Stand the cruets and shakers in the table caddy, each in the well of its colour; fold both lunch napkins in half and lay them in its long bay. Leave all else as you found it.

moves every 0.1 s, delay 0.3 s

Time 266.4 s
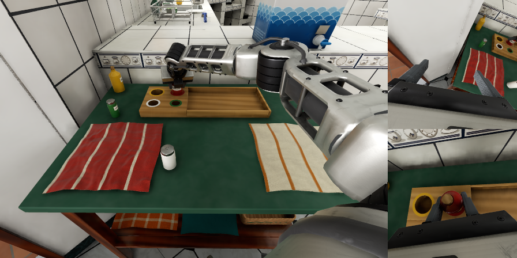C542 R480583414489577563599500516042e541530334 L384541292487564576599500516110e376525182 E470542

R500500500
R500499499
R501494495
R502487490
R503480484
R504475478
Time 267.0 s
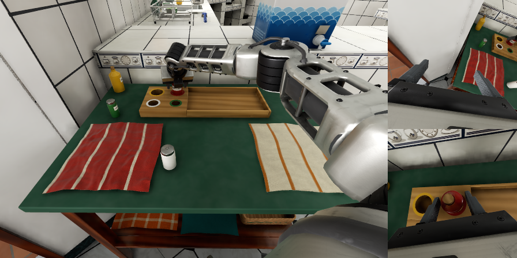C542 R480582413489577563599500516059e542530334 L384541292487564576599500516110e377525182 E470542

R505471475
R504472472
R503479465498499499500
R502488458497498499500
R501497453496498499500
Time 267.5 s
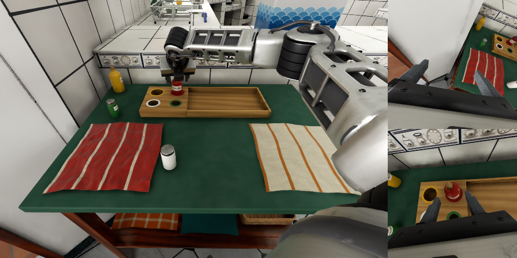C542 R482568401489576564599500517059e552522333 L384541292488564576599500516110e376525183 E470542

R500503449495497499500
R500506447495497499500
R500507447495497498512
R499507448494497498500
R499507447494497499500e501497500
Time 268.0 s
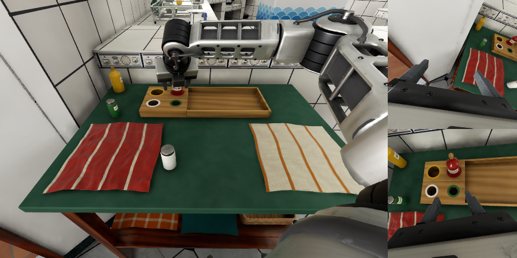C542 R483566372488581557598500522059e561520331 L384541292487564576599500516110e376525183 E470542

R500507447494497499500e499495500
R500507447495497498500
R499507447495496498500
R499506448494496499500
R500506450494497499500
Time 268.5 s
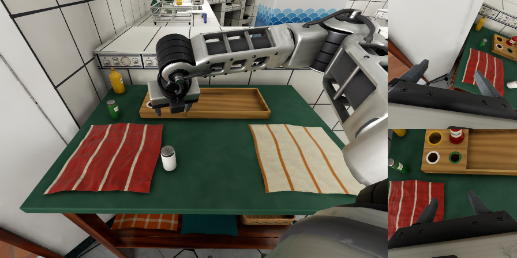C542 R483570345487586549596499527071e561519331 L384542292487564576599500516110e376525182 E470542

R500506455495498499500
R500504468497498499500
R500502481498498499500
R500501490
R499501495
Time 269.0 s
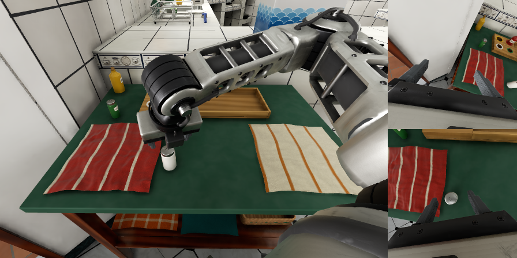C542 R483573321486590541595500532071e553519333 L384542292487564576599500516110e377525182 E470542

R499501498
R500500499
hold
hold
hold
R499506503
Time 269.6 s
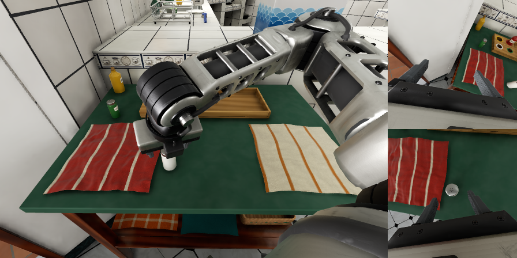C542 R482573317486591540594500533071e552519333 L384542292487564576599500516110e377525182 E470542

R498513506
R497520509
R497524511
R497523510
R497519508
R498514505
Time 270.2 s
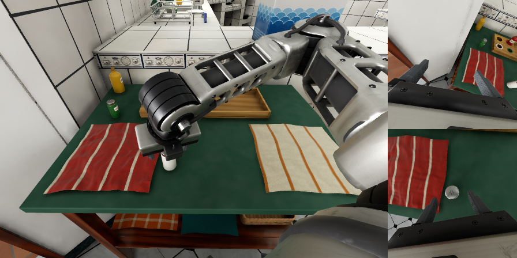C542 R481580321486591540594500533071e552523333 L384542292487564576599500516110e377525182 E470542

R498509504500500500462
R499505502
R500503501
hold
R500502500
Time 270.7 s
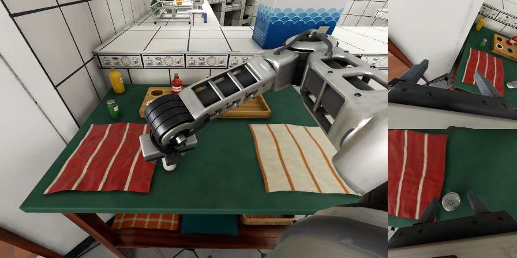C542 R480588324486591540594500533036e552527334 L384542292487564576599500516110e377525182 E470542

R500502500500500500496
hold
R500501500500500500504
R500495501
R499487502e502489500
R497478509
R493474519500499500500
R489478531500498500500
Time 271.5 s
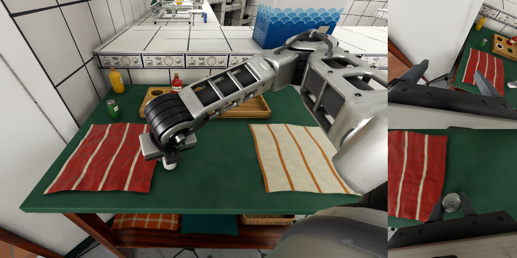C542 R480586325486591540594500533036e552525333 L384542292487564576599500516110e377525182 E470542

R486484540500497500500
R485490544500496500500
R485494546500496500500
R484498546501497501500
R484499546501497501500
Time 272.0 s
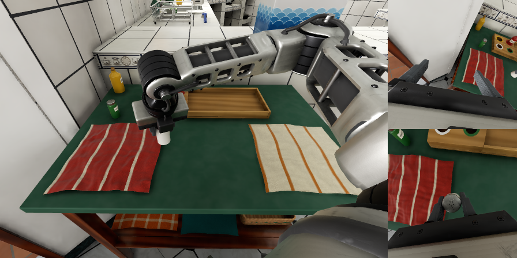C542 R473575345484591539592500538036e553521333 L384542292487564576599500516110e377525182 E470542

R484500546501496500500
R484501546500496500500
R484503545500497500500
R484504545501497500500
R485505542501497501500
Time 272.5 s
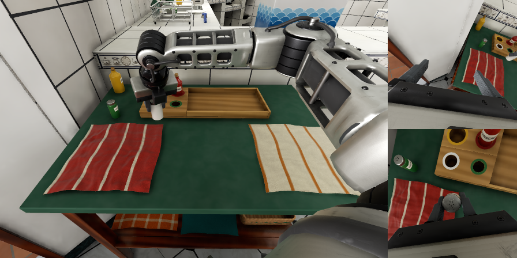C542 R465575368482591538590500544036e546523334 L384542292487564576599500516110e377525182 E470542

R486504538501497501500
R490504527501498500500
R493503515
R496501508501499500500
R498501504500499500500
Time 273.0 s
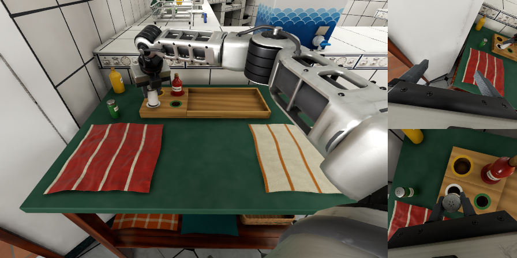C542 R458578390480591537588500548036e532526333 L384542292487564576599500516110e377525182 E470542

hold
hold
hold
hold
hold
R500502499
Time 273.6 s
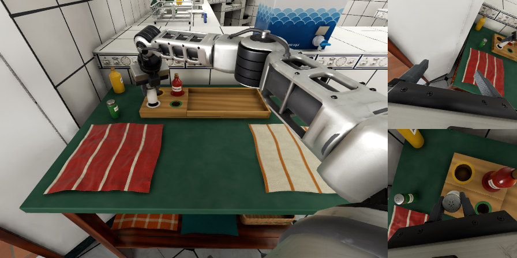C542 R457578392479591537587500549036e529527332 L384542292487564576599500516110e377525182 E470542

R500505499
R501507499501500500500
R500508500
R500510500
R500511500
R500511500
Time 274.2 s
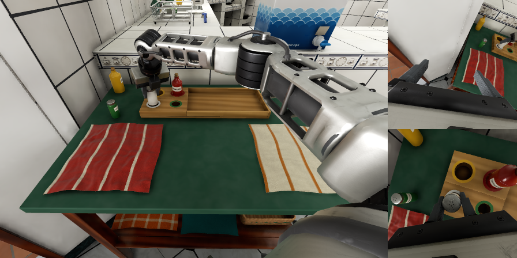C542 R457581392479590538587500549036e530528332 L384542292487564576599500516110e376525182 E470542

R500510500
R500506499
hold
R500500500
hold
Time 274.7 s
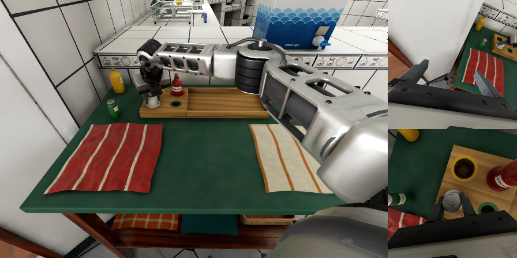C542 R457586392479590538587500549036e530531332 L384542292487564576599500516110e377525182 E470542

R500500500500500500517
hold
hold
hold
R500499500
R502494497
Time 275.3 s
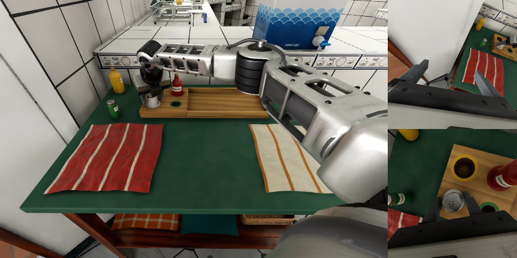C542 R457586392479590538587500549053e530531332 L384542292487564576599500516110e377525182 E470542

R503487494
R506477491
R509471487499501500500
R516471481497506500500
R522476476495511500500
R527483474494515500500
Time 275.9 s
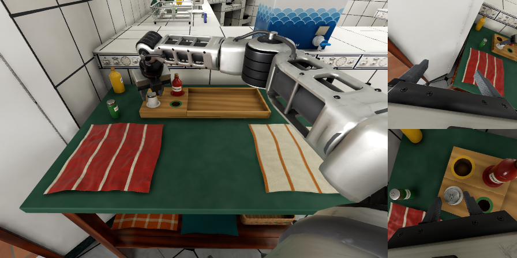C542 R460577388479590538588500548053e535526333 L384542292487564576599500516110e377525182 E470542

R530490474493518501500
R531494473492520501500e526491498
R531495473491520501507
R531494473491520500500
R531494472491520500500
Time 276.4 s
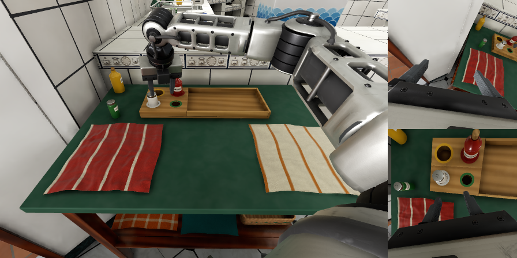C542 R475568373488594532598505521053e550519333 L384542292488564576599500516110e376525182 E470542

R531494472491520501500
R531494472492521501500
R531494472492521500500
R531494472491520500500
R530494472491520501500
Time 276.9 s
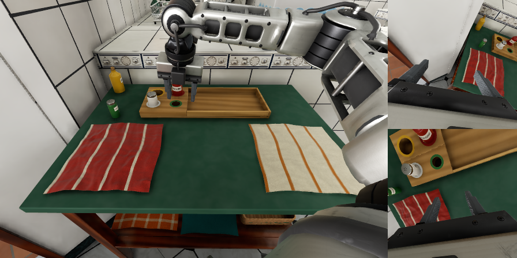C542 R493564356497598519597507478060e564518330 L384541292488564576599500516110e376525182 E470542

R530493472492520501500
R528493474492518500500
R525494477492516500500
R518496482494513500500e518497490
R512498488497508500500e511498493
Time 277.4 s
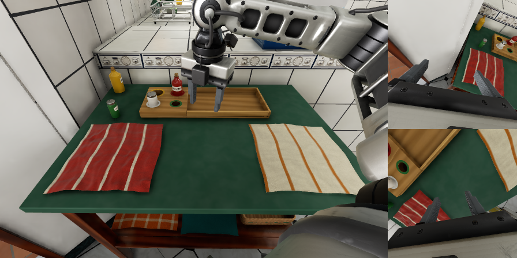C542 R508560343500600506584503447060e578518325 L384541292488564576599500516110e376525182 E470542

R505499495498504500500
R501500499
hold
hold
E508500
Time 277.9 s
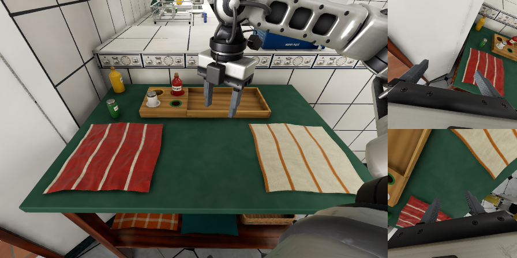C542 R514559337500600500576500435060e583518322 L384541292487564576599500516110e376525182 E470542

E531500
E564500
E596500
E617500
E622500
E610500
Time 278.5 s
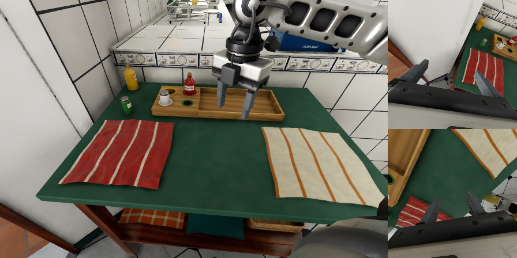C542 R531559333500600500564500423060e597518307 L395541310500564577600500500110e370525203 E480542

E581500
hold
hold
hold
hold
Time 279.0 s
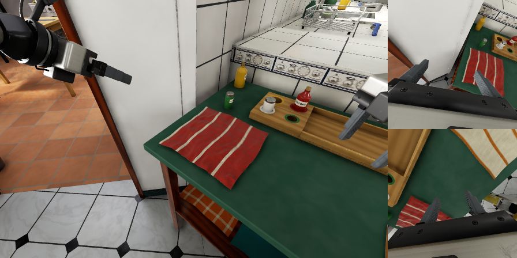C542 R582559297500600500512500401060e623518240 L456541353542564564584500445110e376525276 E513542

hold
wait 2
B499500499
B499500493
B500500483
B501500473
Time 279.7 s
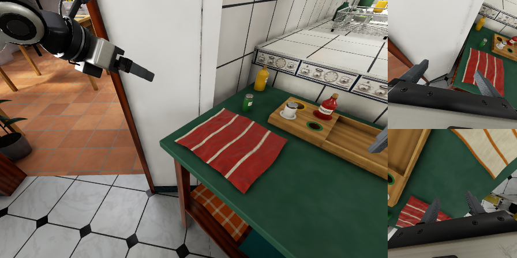C542 R585559294500600500508500400060e623518235 L461541354545564563582500442110e378525281 E515542

R501500499 L501500500 B500500464
L501500500 B500500455
B500500447
B500500441
L501500500 B500500435
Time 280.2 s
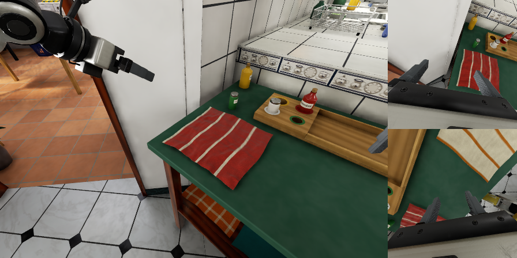C542 R585559294500600500508500400060e623518234 L461541354545564563581500442110e378525282 E515542

B500500430
B500500426
R501500499 B500500423
B500500422
R500500500 B500500422
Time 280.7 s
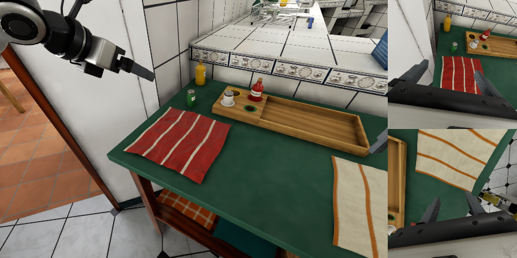C542 R585559294500600500508500400060e623518234 L461541354545564563581500442110e378524282 E515542

B500500423
B500500425
B500500429
B500500434
B500500440
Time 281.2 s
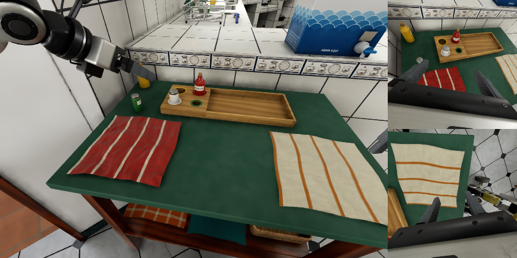C542 R585559294500600500508500400060e623518238 L461541354544564563582500442110e377524278 E515542

B500500447
B500500454
L499500500 B500500463
R499500501 B500500472
L499500500 B500500481
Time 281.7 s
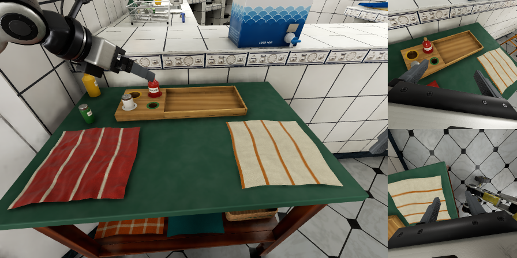C542 R585559294500600500508500400060e623518236 L461541354544564563582500442110e378524280 E515542

L499500500 B500500491
hold
L499500500
hold
hold
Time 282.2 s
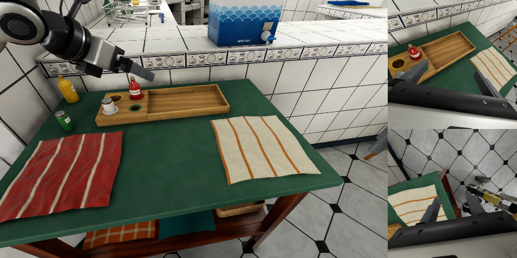C542 R585559294500600500508500400060e623518234 L461541354544564563582500442110e378525281 E515542

L493503501498498500500
L483508501496495501500
L471514502493491502500
L461518504490488502500
L454521504489486502500
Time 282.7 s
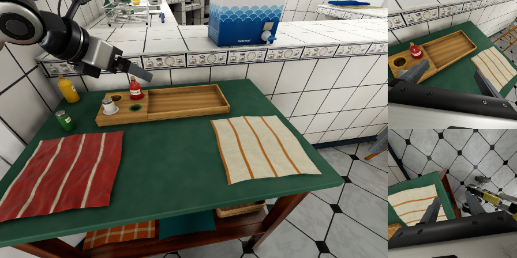C542 R585559294500600500508500400060e623518234 L457543354542566562583499445110e377525280 E515542

L451523503488485503460
L450523503487485503460
L450523504487485503461
L451522503488484503500
L451522502488484503500
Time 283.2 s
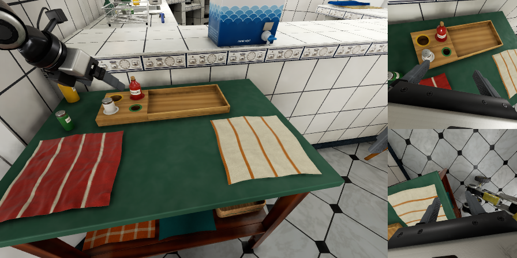C542 R585559294500600500508500400060e623518234 L432554357523580555595494470074e374527273 E515542

L450522502488485503500
L451522503488485503500
L454521503488485503500
L459518502489487503500
L470513501493491503500
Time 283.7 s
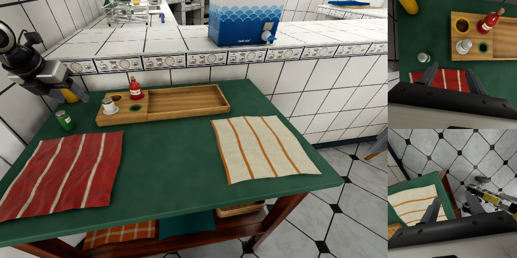C542 R585559294500600500508500400060e623518234 L402568358503593536600496503065e374528272 E515542

L482508501496495502500
L491504500498497501500
L496502500499498500500
hold
hold
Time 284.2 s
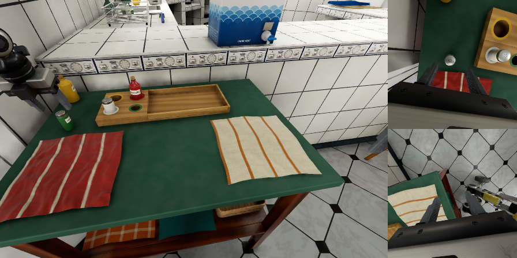C542 R585559294500600500508500400060e623518234 L390573359496596526599500516065e375528275 E515542

hold
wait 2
L499505502
L498511504
L497519507
L497524508
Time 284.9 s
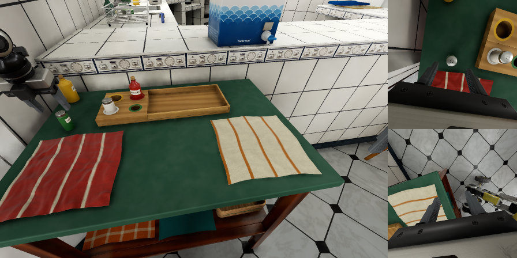C542 R585559294500600500508500400060e623518234 L389574359496597526599500517065e375528275 E515542

L498524507
L499519505
L500513503
L499509502500500500462
L499505502
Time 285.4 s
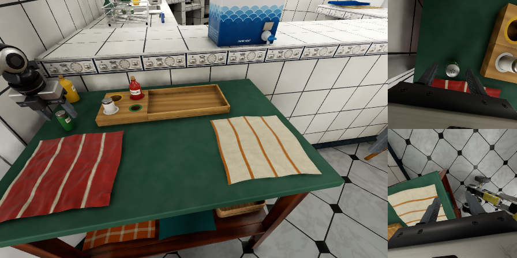C542 R585559294500600500508500400060e623518234 L388586363496597526599500517065e377529278 E515542

L500502501
hold
L500501500
L500501500500500500496
hold
L500500500500500500504
L500494500
L501485500
L503472501
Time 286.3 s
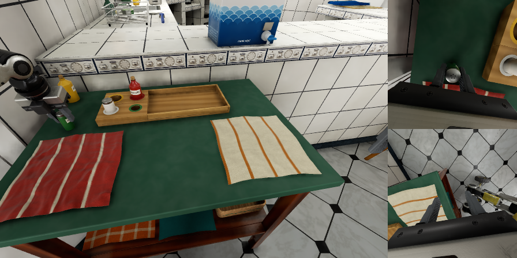C542 R585559294500600500508500400060e623518234 L388588364496597526599500517030e377530279 E515542

L506463503
L513458505
L520459508
L530471512
L539484515
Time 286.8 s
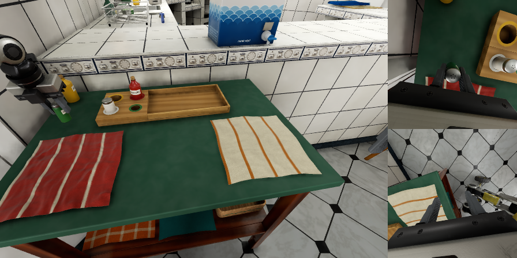C542 R585559294500600500508500400060e623518234 L390575364496597526599500517030e378528281 E515542

L544493517
L547498518e521496528
L548500518e523494527
L547501518
L546506518
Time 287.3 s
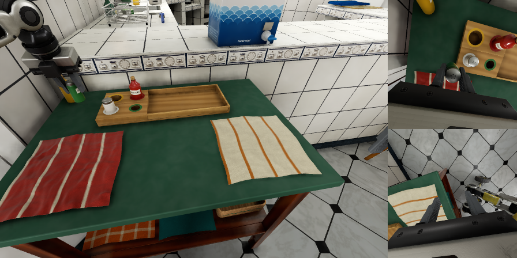C542 R585559294500600500508500400060e623518234 L410563372496597525599500517030e387526295 E515542

L544513517
L537523514
L528528511
L517524506
L508516503
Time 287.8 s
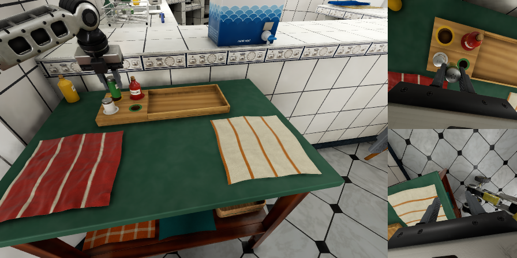C542 R585559294500600500508500400060e623518234 L436567381496597525599500517030e401527308 E515542

L503508501
L501504500
L501501500
hold
L500500500
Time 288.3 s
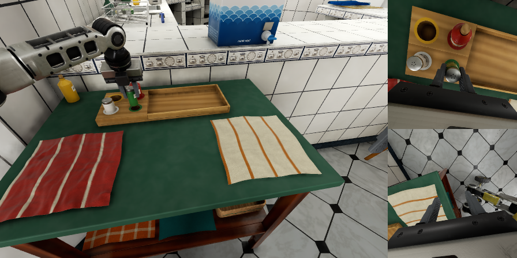C542 R585559294500600500508500400060e623518234 L442577384496597526599500517030e405530310 E515542

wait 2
L500499499502500501500
L501499498504500501500
L501499497505500501500
L501500497505500502500
L501503498
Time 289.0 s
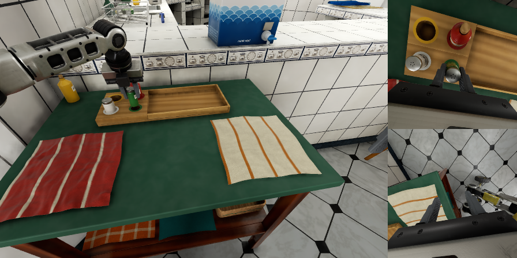C542 R585559294500600500508500400060e623518234 L443577384495596528599500517030e404530309 E515542

L500506499501500500500
L500508500
L500508500
L500509500
L500511500
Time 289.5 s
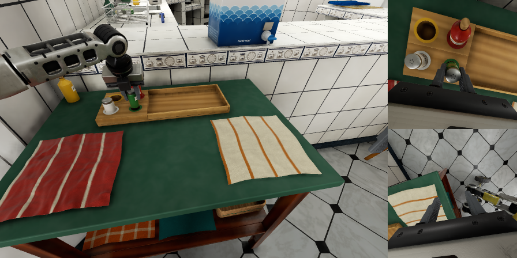C542 R585559294500600500508500400060e623518234 L443579382494594533599501517030e402531308 E515542

L500512500
L500511500
L501506500
hold
hold
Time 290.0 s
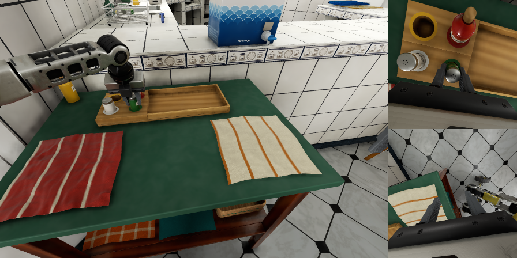C542 R585559294500600500508500400060e623518234 L443585383494594533599501517030e402533308 E515542

hold
L500500499500500500517
hold
hold
hold
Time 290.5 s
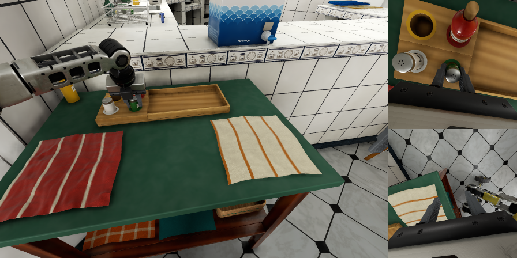C542 R585559294500600500508500400060e623518234 L443586383494594533599501517047e402534308 E515542

L500496499
L500489497e498493499
L500479493e495490497
L498470490e493487496
L489470493502499501500
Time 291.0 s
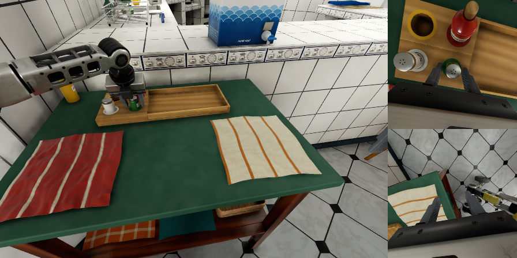C542 R585559294500600500508500400060e623518234 L443584382494594533599501517047e401533307 E515542

L475478500506498502500
L461489506508497502500
L452495511510497502500
L448499513511497503500
L447500514511497503500
